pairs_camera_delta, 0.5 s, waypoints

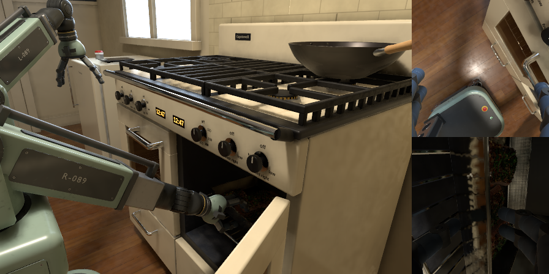R 106 253 909, 74 34 58, 46 -89 -6, 44, tips 0 -32 144, 12 29 146, -12 30 147. L -461 -207 1042, 5 86 51, 100 -5 -1, 126, tips 0 75 145, 12 -74 147, -12 -74 147. Camera 1071, 0 -93 -36

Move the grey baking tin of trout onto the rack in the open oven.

R: position x=-4 y=-22 z=-15 rotation rx=-0.1 ry=+0.2 rz=-0.1 grip=+27 thumb thumb_x=+0 thumb_y=-18 thumb_z=+0 index index_x=+0 index_y=+9 index_z=+0 middle middle_x=+0 middle_y=+9 middle_z=+0 | L: position x=+0 y=+1 z=+0
